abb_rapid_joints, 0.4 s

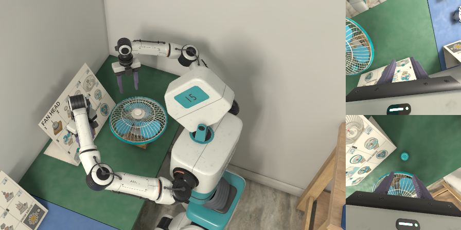R joints 115 23 -100 61 116 -103 -102, 541 -168 207, -7 6 -100, -64 -77 0, 66. L joints 117 32 -93 73 -71 107 -141, 517 204 234, 0 0 -100, 7 100 0, 54. Torso joints 303. Base. Camera -202 865 1622, 26 -56 -79, -87 -48 5
T_ROB_R: MoveAbsJ [115.4,23.3,-100.4,60.8,115.7,-102.6,-102.1], vmax, fine, tool0;
T_ROB_R: g_MoveTo 66.0;
T_ROB_L: MoveAbsJ [116.8,31.5,-93.5,72.9,-71.1,106.6,-140.9], vmax, fine, tool0;
T_ROB_L: g_MoveTo 53.6;
Set_torso [302.6];
Set_base [0.0,0.0,0.0];

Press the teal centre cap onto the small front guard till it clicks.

T_ROB_R: MoveAbsJ [107.4,21.4,-103.4,48.3,113.4,-99.0,-113.8], vmax, fine, tool0;
T_ROB_L: MoveAbsJ [116.8,31.5,-93.5,72.8,-71.1,106.6,-140.9], vmax, fine, tool0;
Set_base [0.0,-0.1,0.0];
